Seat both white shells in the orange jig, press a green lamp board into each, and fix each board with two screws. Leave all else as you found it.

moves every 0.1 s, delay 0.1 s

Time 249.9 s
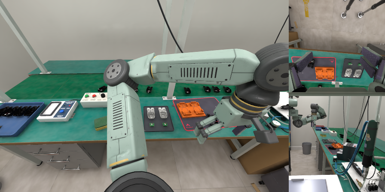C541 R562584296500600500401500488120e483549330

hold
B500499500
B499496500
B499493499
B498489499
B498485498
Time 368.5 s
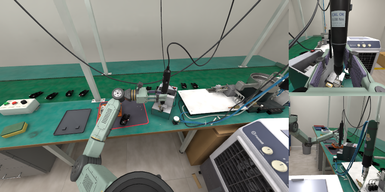C541 R528599366600500503503500400036e440635286

R477498493500499500500
R463497493500493500500e487502475
R455498496500487500500
R449500499500482500500
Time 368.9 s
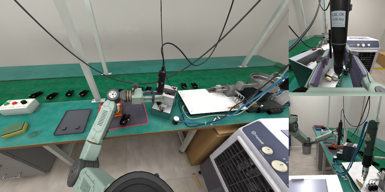C541 R517598363600501509509500400036e435637276

R448501502501478500500
R449501503500476500500
R449501504500476500500
R449501504500476500500
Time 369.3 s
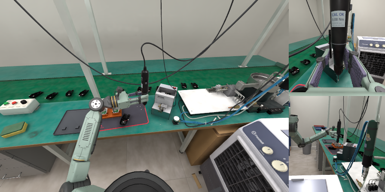C541 R498599364593500536536500407036e434641262

R449502504500476500500
R449501503500476500500
R448501503500476500500
R448501502500476500500e506503470
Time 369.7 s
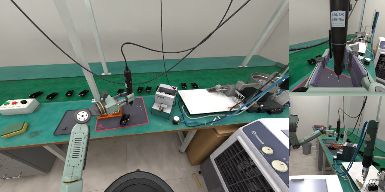C541 R474600366573501569569500427036e437645244

R448501503500476500500
R447501503500475500500
R448502503500475500500
R448501502501476500500
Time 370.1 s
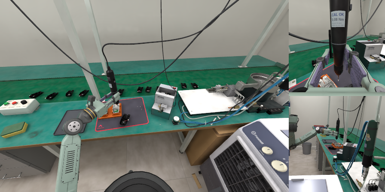C541 R453601367545501589589500455036e439646234

R450502501501477500500
R456507501500480500500
R467513501500484500500
R482517501500491500500
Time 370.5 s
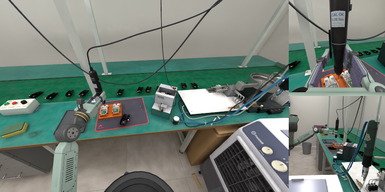C541 R433603367516501599599500484036e443648230

R492516501500496499500
R498510500
hold
hold
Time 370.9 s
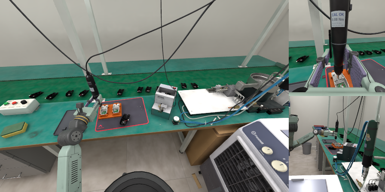C541 R430609368510501600600500490036e446651230

hold
hold
hold
hold
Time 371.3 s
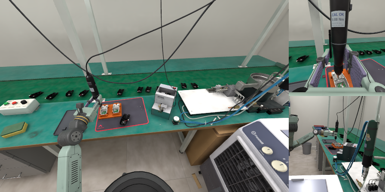C541 R430609368510501599599500490036e446651230

hold
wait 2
R500505500501500499508
R500510500
R500511500
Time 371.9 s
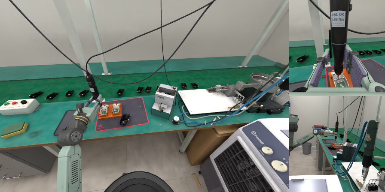C541 R430609368510501599599500490036e446651230

R500507500
R500505500
R500504500
hold
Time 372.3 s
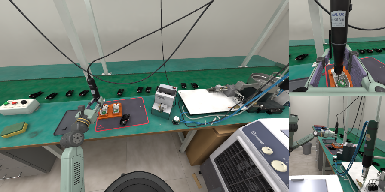C541 R430613368510501599599500490036e449653229

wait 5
R500499499
hold
hold
hold
R499500499
hold
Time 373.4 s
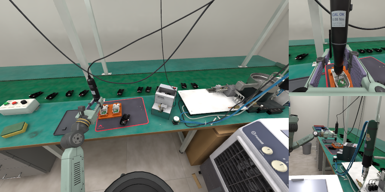C541 R430614368510501599599500490036e449653229

R500500500
hold
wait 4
R500500499500500499506
hold
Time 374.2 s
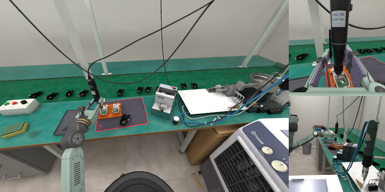C541 R430614367510501599599500490036e449653229

R499500500500500499508
R499499500500500499490
R500499500500500499497
hold
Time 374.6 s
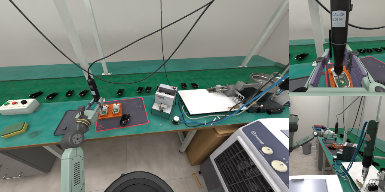C541 R430614367510501599599500490035e449653229

hold
R500500500501500499496
R499500500501500499508
hold
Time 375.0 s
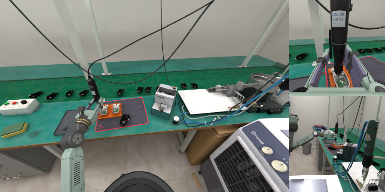C541 R430614367510501599599500490035e449653229

hold
hold
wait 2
R500500500500500499490
R501500500
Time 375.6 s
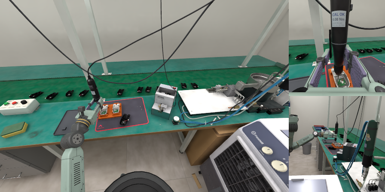C541 R430614367510501599599500490036e449653229

hold
R501501500
R500502500
R500502500
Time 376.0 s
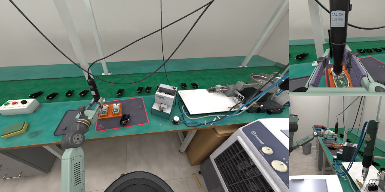C541 R430614367510501599599500490033e450653229

R500502500500500499504
R500503500
R500503500
R500503500
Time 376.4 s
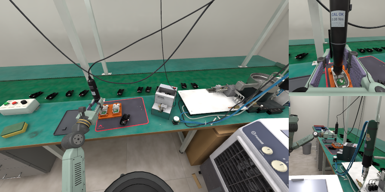C541 R430615367510501600600500490033e450654229

hold
hold
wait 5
R500494500500500499490
R501483500
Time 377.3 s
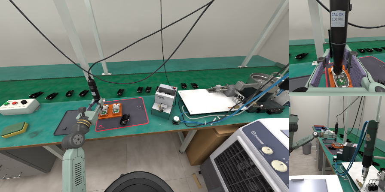C541 R430615367510500600600500490033e450654229

R505467499500502499500
R514458498501506499500
R535467497501515499500
R556482495501523499500
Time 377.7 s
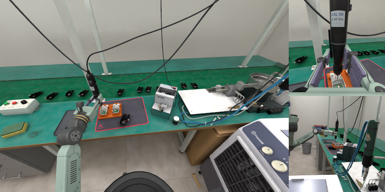C541 R434603367516501599599500484033e441647231

R568492493501528499500
R570495493501529499500
R569496493501530500500
R569496493500530500500
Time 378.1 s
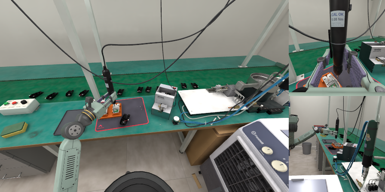C541 R461599365552500586586499448033e438646236

R571496492500530499500
R570496492500530499500
R569496492501530499500
R568496492501530499500
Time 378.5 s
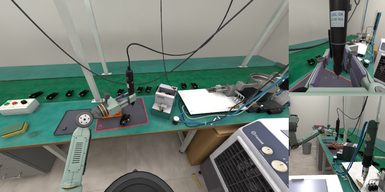C541 R486598362579500561561499421033e436644247

R567496492500528499500
R568495491500528501500
R565495493498522507500
R563495494497515515500
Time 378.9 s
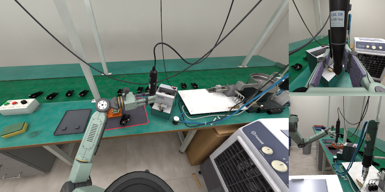C541 R518596358598502519519500402033e434637273

R559495497496506524500
R554497499497501528500
R552499502497499531500
R552503506497499531500
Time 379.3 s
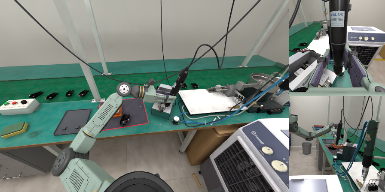C541 R542595357593536508510498400033e429607296

R551506510497499531500
R550509512497499530500
R549512515497499531500
R549514519498499531500
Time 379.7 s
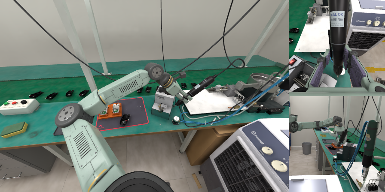C541 R563598361567574505510497401033e448572320

R549517523498499531500
R547519525499499529500
R545521526499499528500
R541523527499499527500
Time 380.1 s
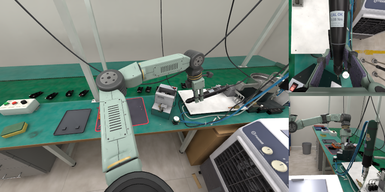C541 R584606369529596501511498401033e489556333

R531525526500499521500
R520528525500499514500
R507527522501499507500
R500523518
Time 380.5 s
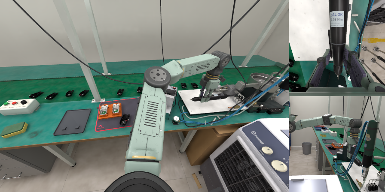C541 R596617379501600499512498401033e519560333

R496515512
R497506506
hold
hold
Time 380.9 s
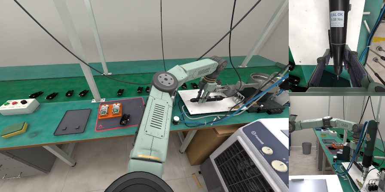C541 R595622382500600500512500401033e519562334

hold
hold
hold
hold
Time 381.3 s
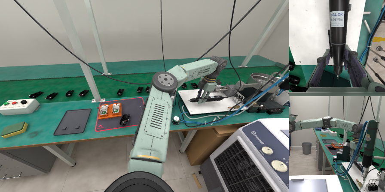C541 R595622382500600500512500401033e519562334

R499498501
hold
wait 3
R501506499
R502512499
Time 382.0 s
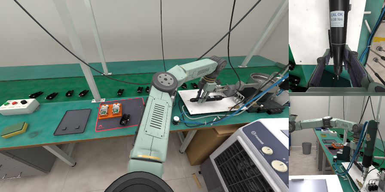C541 R595622383500600500512500401033e519562334

R502514499
R501510500500500500500
R500508500
R500507500
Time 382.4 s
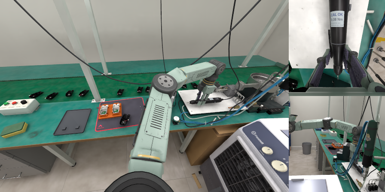C541 R596628382499600500512500401033e520565334

R500507500
R500506500
hold
R500502500500500501523
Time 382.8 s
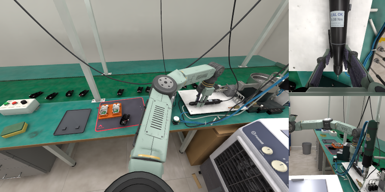C541 R596631383500600500512500401033e519566334

hold
R500501499
hold
hold
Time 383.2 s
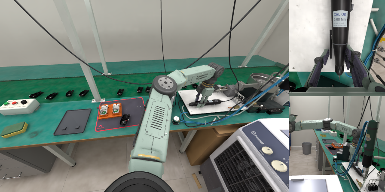C541 R596631382499600500512500401046e520567334

hold
hold
hold
hold
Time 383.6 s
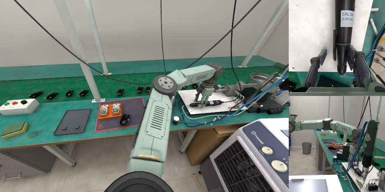C541 R596631382499600500513500401056e520567334

R500490498500500500506
R501479495
R502472489
R502473480
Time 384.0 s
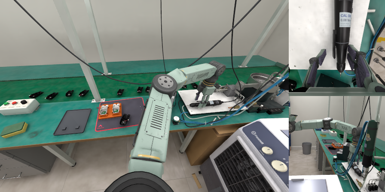C541 R596626381499600500513500401062e519563334

R503478468
R504484456
R506488450499500500500
R506488450
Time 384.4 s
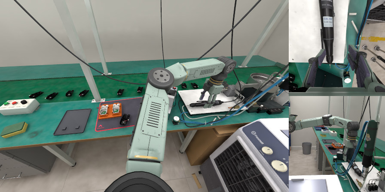C541 R597618369499600500512500401062e515558333

R505489455
R504491462
R504494471
R503496480
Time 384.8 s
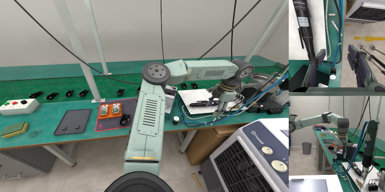C541 R599613349499600500512500401062e511552332

R501498489
R500499496
R500500500
hold
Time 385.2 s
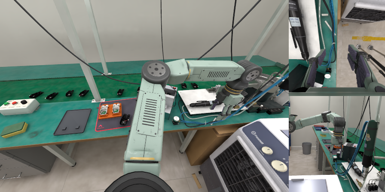C541 R600612345499600500513500401062e511551332

hold
hold
hold
hold
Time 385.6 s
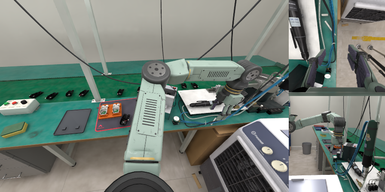C541 R600612345499600499512499401062e511551332

hold
hold
hold
hold
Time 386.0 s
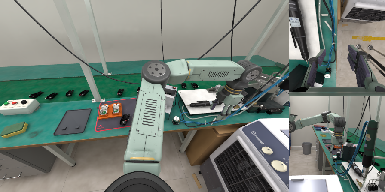C541 R600612345499600499512499401062e511551332

done
